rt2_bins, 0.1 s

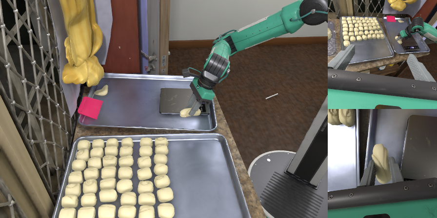R 513 -484 87, 30 -23 -93, -59 -80 0, 27. L 532 -3 404, 30 -87 -39, -94 -34 3, 110. Camera 1201 -82 764, -60 -47 -65, -63 78 2

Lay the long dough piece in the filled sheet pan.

0 139 144 127 128 128 133 192 128 128 128 128 128 128 0
